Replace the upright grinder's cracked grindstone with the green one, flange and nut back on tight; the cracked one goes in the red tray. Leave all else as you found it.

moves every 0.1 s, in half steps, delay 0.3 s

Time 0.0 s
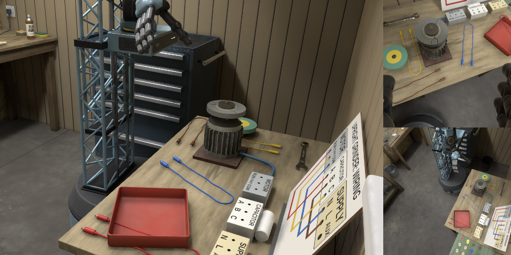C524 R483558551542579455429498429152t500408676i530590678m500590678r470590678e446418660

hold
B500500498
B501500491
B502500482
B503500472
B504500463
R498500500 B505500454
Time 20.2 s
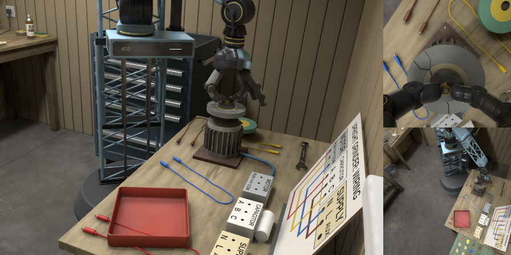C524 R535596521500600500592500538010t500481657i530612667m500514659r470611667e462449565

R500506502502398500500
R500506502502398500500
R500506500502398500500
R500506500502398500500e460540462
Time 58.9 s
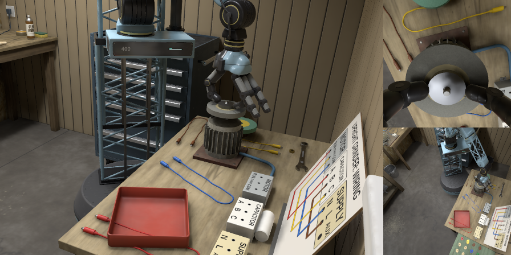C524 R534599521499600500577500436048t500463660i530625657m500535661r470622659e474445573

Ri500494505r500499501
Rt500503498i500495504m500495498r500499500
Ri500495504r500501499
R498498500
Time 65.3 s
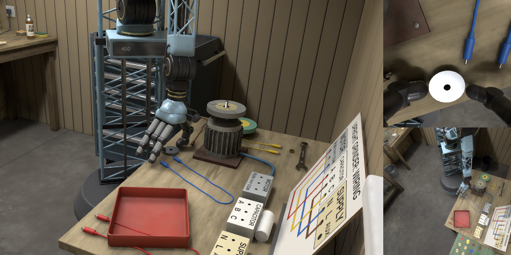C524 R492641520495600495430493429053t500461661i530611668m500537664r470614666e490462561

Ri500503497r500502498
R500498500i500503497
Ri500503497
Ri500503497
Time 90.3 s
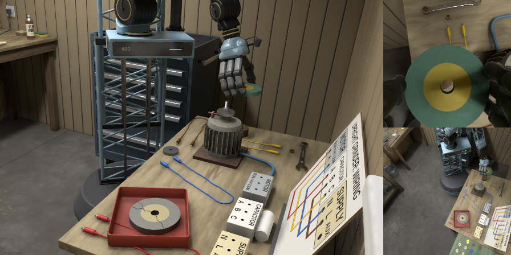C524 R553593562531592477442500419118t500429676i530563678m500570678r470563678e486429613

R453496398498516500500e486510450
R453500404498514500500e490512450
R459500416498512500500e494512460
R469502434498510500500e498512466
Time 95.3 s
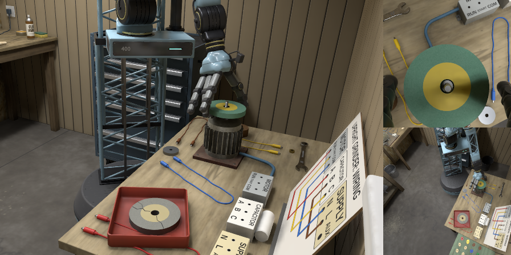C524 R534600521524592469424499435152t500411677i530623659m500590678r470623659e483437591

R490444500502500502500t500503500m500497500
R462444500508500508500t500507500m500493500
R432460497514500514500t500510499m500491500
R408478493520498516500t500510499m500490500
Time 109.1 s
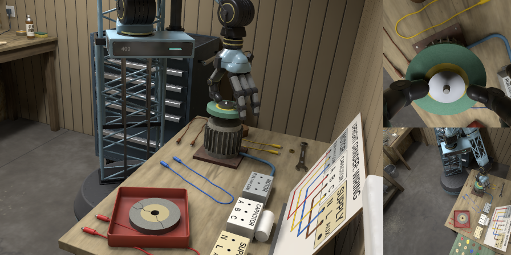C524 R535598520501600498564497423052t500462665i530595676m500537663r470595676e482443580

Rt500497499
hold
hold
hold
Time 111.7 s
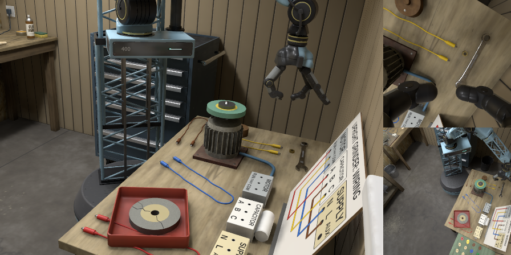C524 R585594530500600500600500506024t500475658i530625657m500523660r470620661e502458573

R534558506500462498500
R526564506500462498500r500503497
R518568504500462498500r500503497
R510572502500462500500r500506494
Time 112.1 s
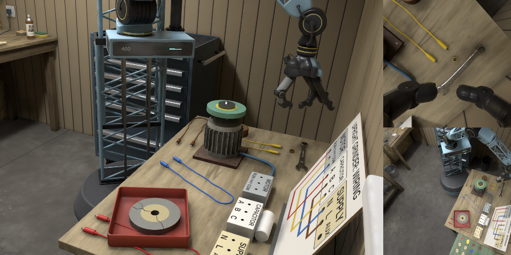C524 R594603531499600500595501532025t500475658i530625657m500523660r470620662e508467568

R506574500500462500500
R502572500500466498500
R500566500498468498500
R498558500498474498500
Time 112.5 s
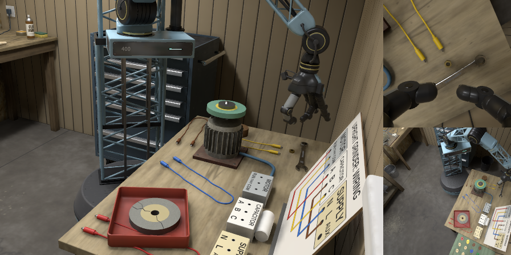C524 R598616532499600500583501556025t500475658i530625657m500523660r470618663e512477562

R500550502500476500500
R500538500500482500500
R500530500500486500500
R500516500
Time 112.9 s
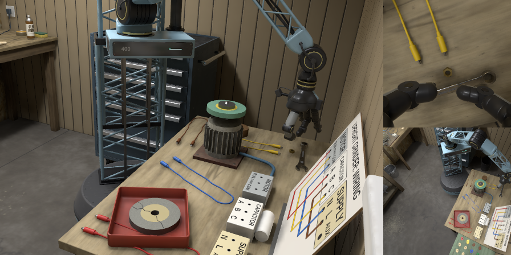C524 R598630532499600500568501574025t500475658i530625657m500523660r470619662e515486558

hold
hold
hold
R498500500
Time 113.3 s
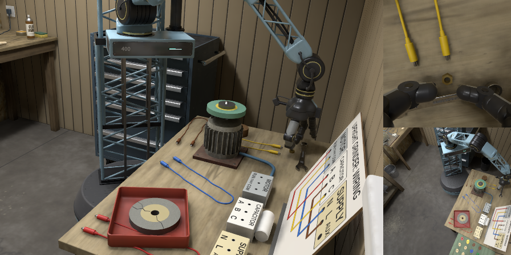C524 R599637532499600500560501580025t500475658i530625657m500523660r470619662e516491556

hold
hold
R498500500
hold
hold
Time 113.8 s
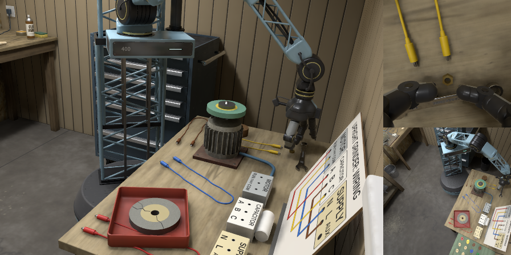C524 R598637532499600500560501580025t500475658i530625657m500523660r470619662e516491556

hold
R502514502500496500500
R502528504500492500500
R500532504
R500522502
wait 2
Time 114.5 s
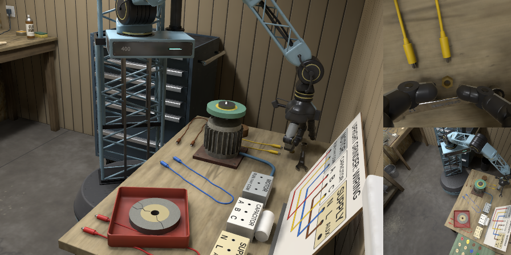C524 R598640532499600500558501582025t500475658i530625657m500523660r470619662e517493556

hold
Rt500504500m500496500
Rt500505500m500495500
Rm500495500
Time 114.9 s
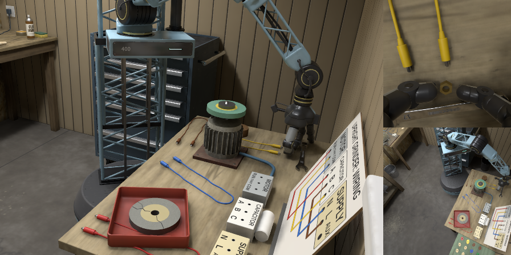C524 R598642532499600500557501582025t500475658i530625657m500523660r470619662e518494555

Rt500504500m500495500
Rt500503500m500495500
Rt500503500m500495500
Rt500504500
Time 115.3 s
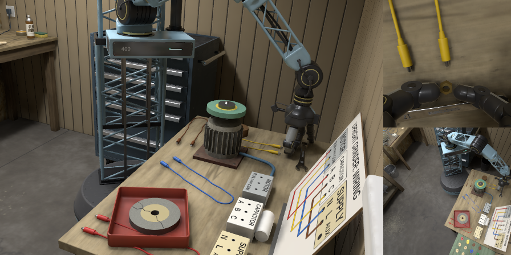C524 R598642532499600500557501582016t500479658i530625657m500518660r470619662e518494555

Rt500500499m500498499
Rt500501498i500498502m500495497r500504497
Rt500501498i500495504r500501499
Rt500503499i500493506m500495498r500499501
Ri500494505m500495498r500496503
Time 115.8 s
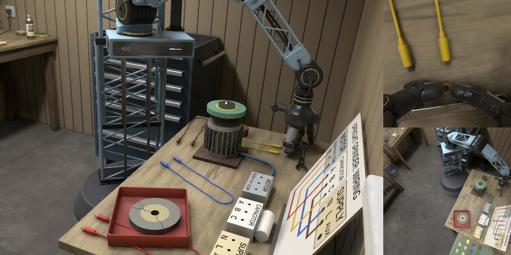C524 R598642532499600500557501582010t500481658i530625657m500515661r470619662e518494555

Rt500504499i500492506r500494505
Rt500504498i500492506m500493497r500494505
Rt500505498i500492506r500493505
Ri500492505m500492496
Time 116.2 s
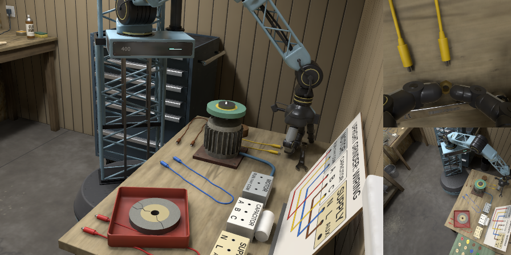C524 R598642532499600500557501582009t500481658i530618663m500514660r470618663e518494555

Ri500492505r500494504
R498502498t500505497i500492505r500492505
R498496498i500492505r500492505
R498486498
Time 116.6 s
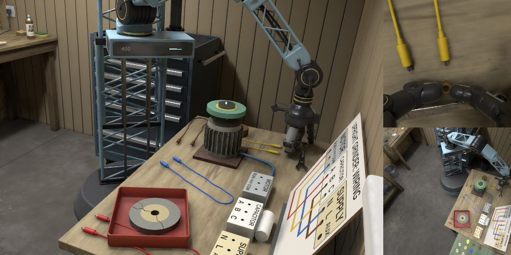C524 R599642533500600500557500582009t500481658i530612667m500514660r470613666e517494555

R498476500i500492505r500492505
R500470502i500492504r500493504
R502474502
Ri500495502r500496502
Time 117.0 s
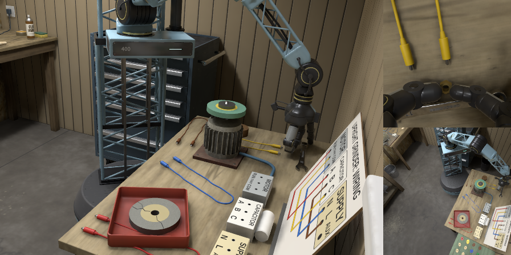C524 R598640532500600500557500582009t500481658i530605671m500514660r470606671e517493555

R500496500i500495502r500496502
hold
hold
hold
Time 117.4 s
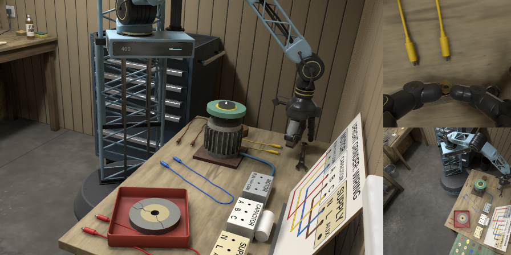C524 R599636532499600500557501582009t500481658i530598675m500514660r470600674e516490556

Rr500498501
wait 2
R502476500500496500500
R502450500500490500500
R500422500500480500500e466460500
R500412500500470500500
R498404498500464500500
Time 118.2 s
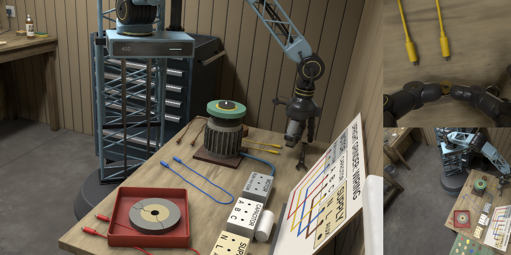C524 R599635532499600500556501583009t500481658i530595676m500514660r470597676e516489556

R500402500502460500500
R496406500502460500500
R490412498502462502500
R478420496500462502500
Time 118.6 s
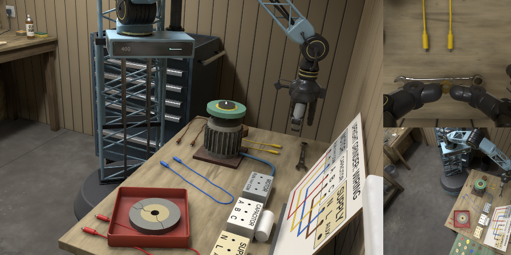C524 R599618532500600499540501592009t500481658i530595676m500514660r470597676e509481557

R466428496500462502500
R454444492500462500500
R448458490502462500500
R440472490502462502500
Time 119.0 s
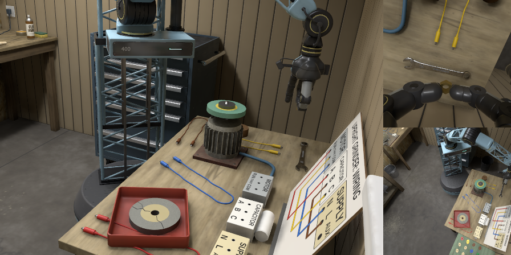C524 R597600532500600499513501599009t500481658i530595676m500514660r470597676e500472558

R432482489502462502500
R420490487500462500500
R410498485500462500500
R406500483502462500500e418484485
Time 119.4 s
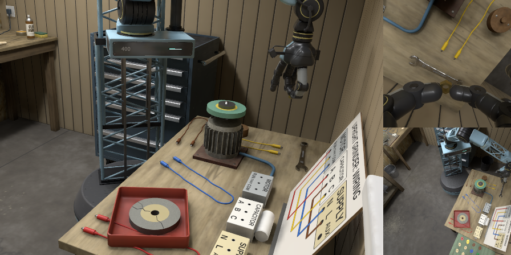C524 R587590531500600499486501599009t500481658i530595676m500514660r470597676e489466557

R404502485502462502500e418488485
R404502483502462502500
R406502485502464502500
R412502485502466502500
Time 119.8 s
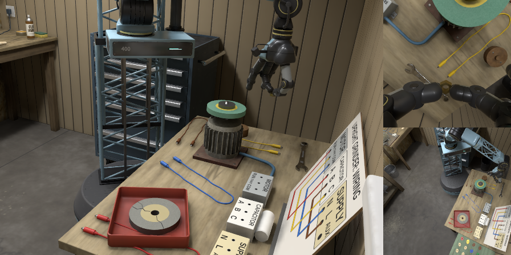C524 R569589528500600499460501591009t500481658i530595676m500514660r470597676e474461555

R420504487500468500500
R432504489500474500500
R444502492500478500500
R456500494502482502500
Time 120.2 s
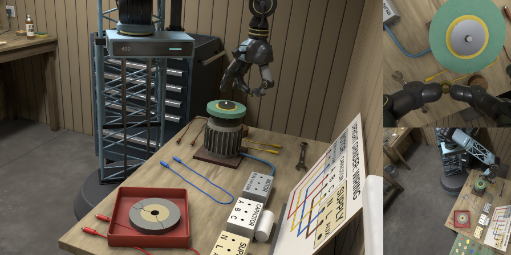C524 R551590525500600499437500578009t500481658i530595676m500514660r470597676e458458554

R466500496502486502500
R480500496t500506496m500493497
hold
hold
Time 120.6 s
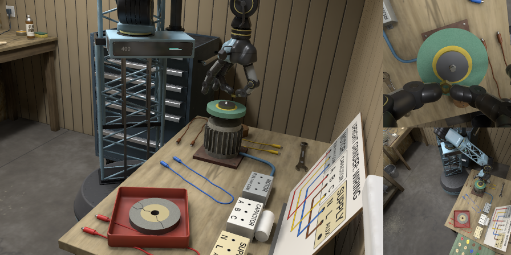C524 R538590523500600499425501566009t500481658i530595676m500514660r470597676e448457555

hold
hold
R498502500
R496504498
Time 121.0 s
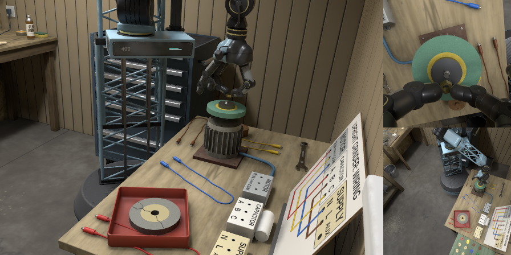C524 R536590523500600500423500564009t500481658i530595676m500514661r470597676e446457554

R494508494
R494508494
R494508494
R496508496
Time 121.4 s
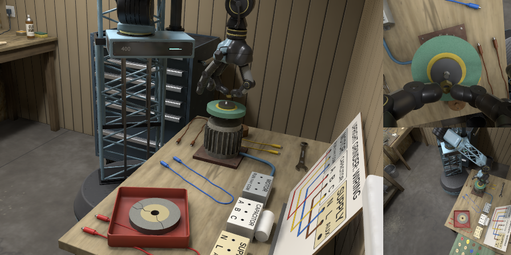C524 R536591523500600500423500564009t500482657i530595676m500514661r470597676e446457554

R496510496
R498512498
R498512500
R500510502
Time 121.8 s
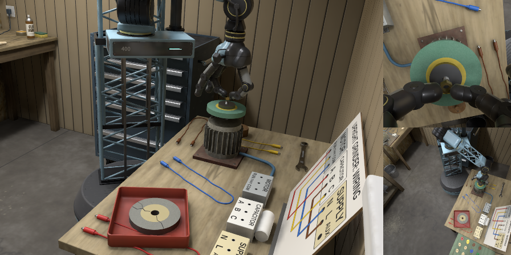C524 R534593522500600500423500564009t500482657i530595676m500514661r470597676e446458553

R500500500
hold
hold
hold
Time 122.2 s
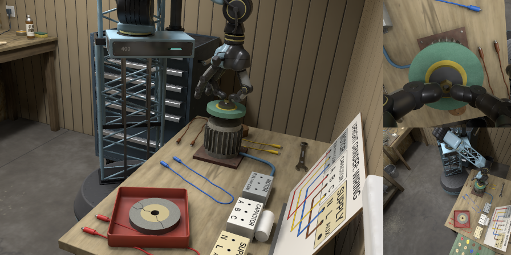C524 R534594521500600500423500564009t500481657i530595676m500514660r470597676e446459553

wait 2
R500500502500538498500
R500502502498578498500t500505497m500491495
R500502502498602500500
R500502500500604500500
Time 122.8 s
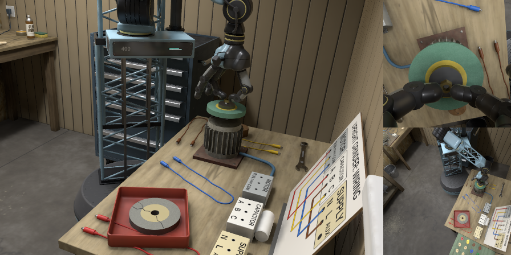C524 R534594521500600500424500565009t500481657i530595676m500514660r470597676e446459553

R500502500500604500500m500491496
R500502500500604500500
R500502500500604500500
R498500500500604500500
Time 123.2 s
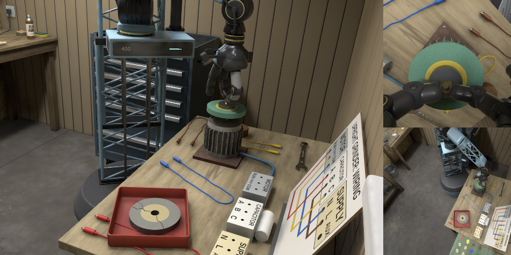C524 R535594521500600500484500599009t500481657i530595676m500514660r470597676e453453559

R498502500500604500500
R498502500500604500500
R498500500500604500500
R496502500500604500500
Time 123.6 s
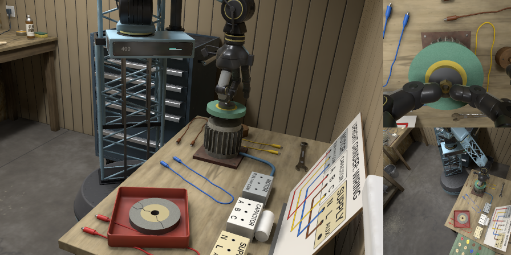C524 R535595521500600500554500584009t500481657i530595676m500513660r470597676e461448565

R496500500498604500500
R496500500498606500500
R496502502500606500500
R496502502500608500500
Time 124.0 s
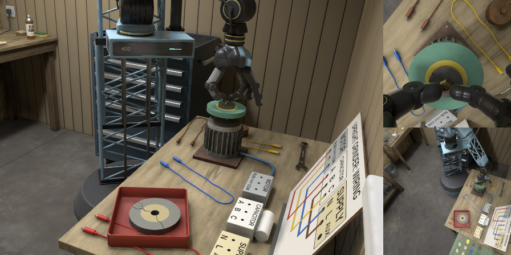C524 R535595521500600500596500527009t500481657i530595676m500514660r470597676e469445571

R496500502500608500500
R498500502500608500500
R498502502500608500500
R498502502500610500500
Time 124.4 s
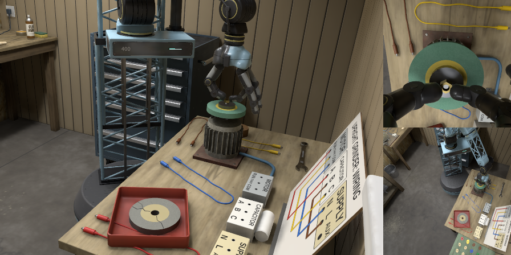C524 R535595520500600500588499453009t500481657i530595676m500514660r470597676e476443577

R498502502500610500500
R498502502500608500500
R498502502500608500500
R498500502500608500500
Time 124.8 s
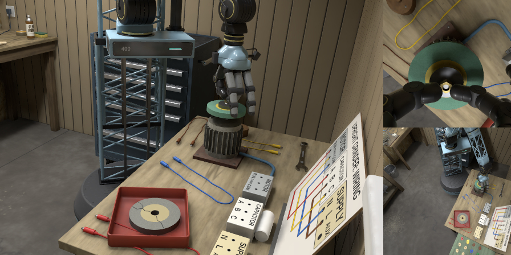C524 R534595520501600500531500405009t500481657i530595676m500514661r470597676e484442583

R498500502500606500500
R500500502500604502500
R500500502500602502500
R500500502498602500500e532504522
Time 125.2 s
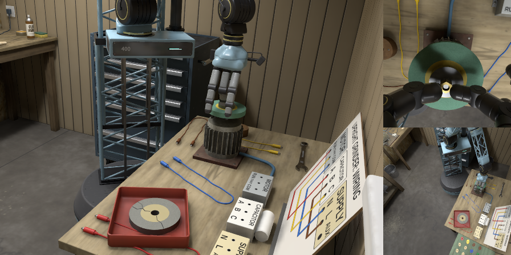C524 R534595521501600500457500410009t500481658i530595676m500514661r470597676e491441588

R500500502498602500500
R500500502500602500500
R500500500500602500500
R500500500500604500500
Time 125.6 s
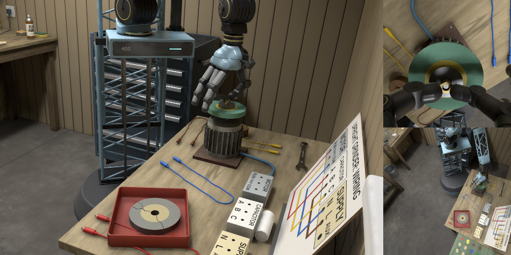C524 R534595521500600499408500462009t500481658i530595676m500514661r470597676e498442594

R500500500500604500500
R500500500500604500500
R500500500500590500500t500503499m500494497
R498500500500552500500t500501500m500499500
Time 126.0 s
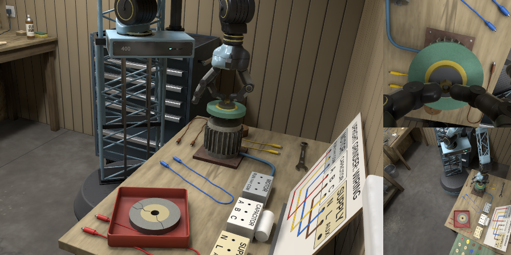C524 R534595521500600500406500533009t500481658i530595676m500514661r470597676e506444599

R498500498500518502500t500499500m500501500
hold
Rt500498500m500502500
Rt500496500i500511494m500505500r500510494
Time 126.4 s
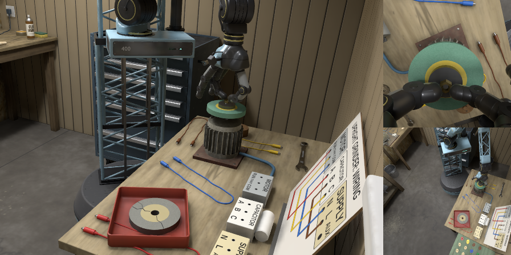C524 R534595521501600500434500575009t500481658i530595676m500513661r470597676e512446603

Rt500494500i500517491m500508500r500517490
Ri500517490m500508499r500520487
Rt500497500i500516490r500516489
R500500502500496500500t500499500i500513490r500512491
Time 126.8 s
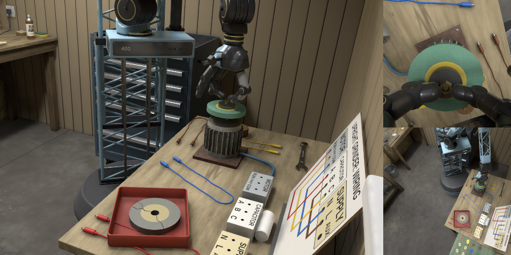C524 R534595521500600500434500575015t500478658i530600674m500517661r470601674e513446603

R500500500500478500500i500510492r500508493
R500500500500456500500i500506495
R498500498500444498500i500504497
R498500500500438498500r500505496
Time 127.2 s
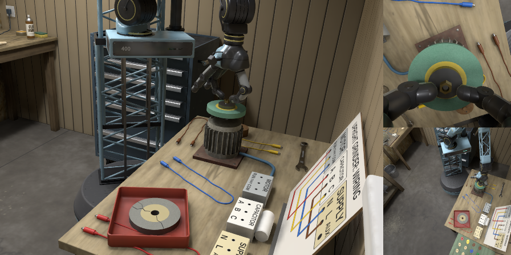C524 R534595521500600500432500573025t500475658i530619661m500523660r470622660e513446603

R498500500500424500500r500505496
R500500500500406500500
R500500498500394500500r500503497
R498500498500392500500
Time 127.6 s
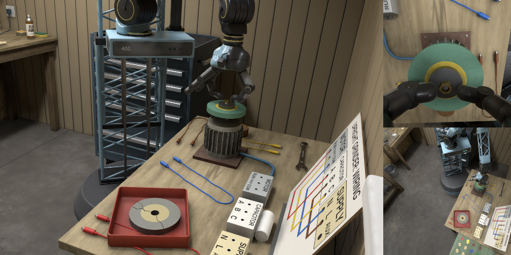C524 R534595521500600500409500541025t500474658i530625657m500523660r470621661e508445600

R500500500500392500500
R500500500500394500500
R500500500502394500500
R500500500502394500500
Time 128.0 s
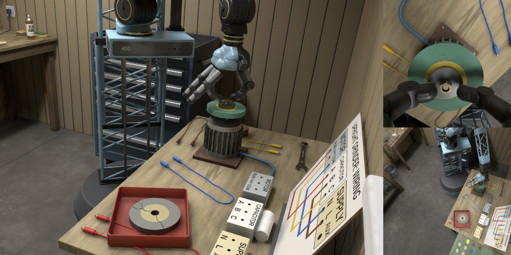C524 R534595521500600499405500469025t500474658i530625657m500523660r470624657e501443595

R500500500500392500500
R500500500500392500500
R500500500500392500500
R500502500502394500500
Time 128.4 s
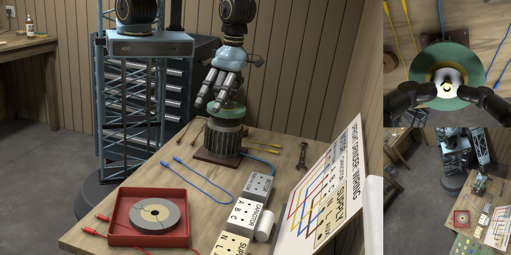C524 R534595521500600500453500412025t500474658i530625657m500523660r470625657e494442590

R500502500502394500500
R500500500500392500500
R500500500500392500500
R500500502500394500500
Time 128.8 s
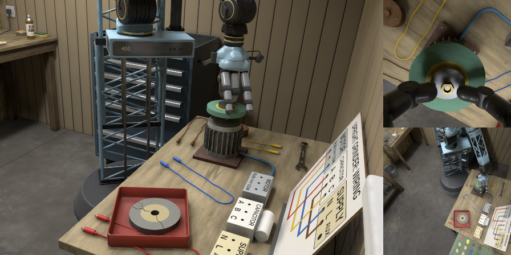C524 R534596521500600500527500404025t500474658i530625657m500523660r470625657e487442584

R500502500502394500500
R500502500502392500500
R500502500500392500500
R500500500500394500500
